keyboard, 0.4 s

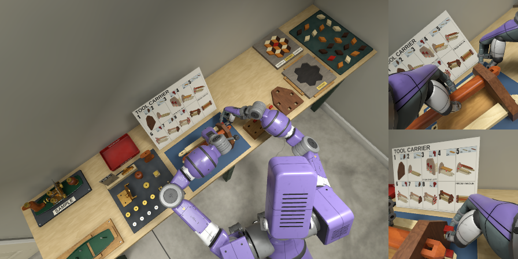R 61 1248 523, -48 79 -39, -56 7 83, 3, tips 17 33 123, 17 55 125, 7 45 63, -10 43 56. L 1 1193 408, 2 100 -3, 53 -4 -85, 18, tips 17 -34 125, 22 -68 125, 3 -66 124, -10 -40 66. Base. Camera 1349, -7 93 36, 100 8 0

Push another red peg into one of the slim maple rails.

R> d1 z4 thumb -2 -18 5 index -2 19 8 L> x15
